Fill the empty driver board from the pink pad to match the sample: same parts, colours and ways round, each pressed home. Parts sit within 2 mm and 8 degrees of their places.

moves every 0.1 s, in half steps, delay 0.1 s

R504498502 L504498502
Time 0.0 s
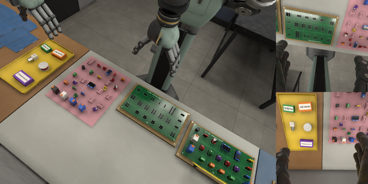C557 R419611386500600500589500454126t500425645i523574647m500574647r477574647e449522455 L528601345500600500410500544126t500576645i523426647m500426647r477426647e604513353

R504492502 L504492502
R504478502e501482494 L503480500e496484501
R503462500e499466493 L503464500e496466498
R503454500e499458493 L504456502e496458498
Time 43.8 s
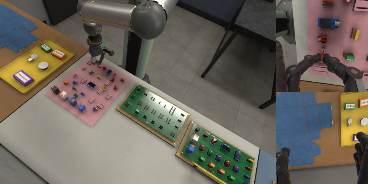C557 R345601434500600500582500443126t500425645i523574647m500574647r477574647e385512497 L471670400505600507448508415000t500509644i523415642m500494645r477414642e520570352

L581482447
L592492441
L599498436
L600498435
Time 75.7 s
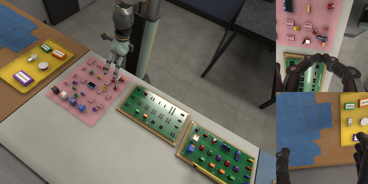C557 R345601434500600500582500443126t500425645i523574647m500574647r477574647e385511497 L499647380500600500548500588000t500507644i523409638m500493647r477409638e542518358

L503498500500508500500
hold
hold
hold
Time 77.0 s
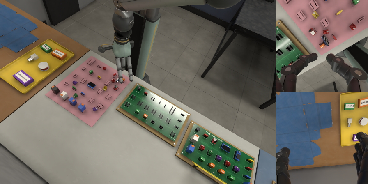C557 R345601434500600500582500443126t500425645i523574647m500574647r477574647e385512497 L498647377499600500467500594016t500518645i523398629m500484647r477398630e556539348

L496500483500402503500e507512498
L495500482500400503500e508508497
L496500480500400503500t500499500m500501500
L496500480500400503500
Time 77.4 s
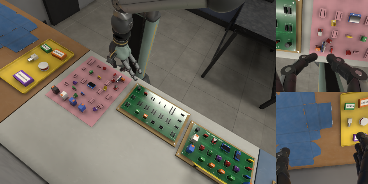C557 R345601434500600500582500443126t500425645i523574647m500574647r477574647e385511497 L496647372498600498407499537017t500518645i523397629m500484647r477398629e558541348

L496504483500402503500
L498506485502398504500e501514499
L498510485502398504500e503512497
L498512487502400504500e500516497
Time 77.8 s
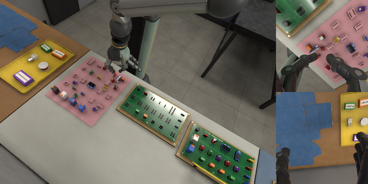C557 R345601434500600500582500443126t500425645i523574647m500574647r477574647e385511497 L495648368497600497407496463015t500517645i523397629m500484647r477398629e559544347

L500514489502402504500e497520497
L500516492502400504500e501520496
L498518493502400504500e496522496
L500518494502400504500e498522496
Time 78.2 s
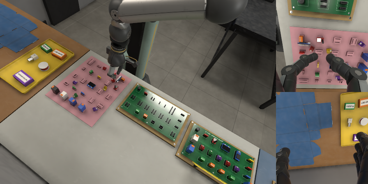C557 R345601434500600500582500443126t500425645i523574647m500574647r477574647e385511497 L495652366497600496449495414015t500517645i523397629m500484647r477398629e560548346

L501518496503400506500e500522497
L501518496502398507500e503522497
L501518499502400507500e503522497
L501520499503402506500e503524497
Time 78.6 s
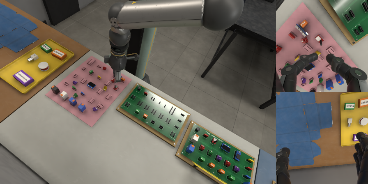C557 R345601434500600500582500443126t500425645i523574647m500574647r477574647e385511497 L494656364496600495522496403015t500517645i523397629m500484647r477398629e560552346

L501518499503402506500e496524499
L501518499503400506500e496522499
L500518500503400508500e499510499
L501520501503398508500e496514499
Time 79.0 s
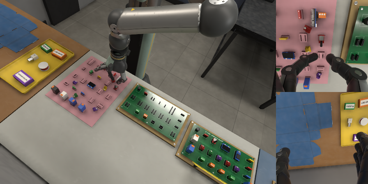C557 R345601434500600500582500443126t500425645i523574647m500574647r477574647e385512497 L494660364496600494583500444015t500517645i523397629m500484647r477398629e560557345

L503518500505400507500e500520500
L504518501505402507500e504526498
L503514500503400508500e506524500
L501512501503402508500e503520500
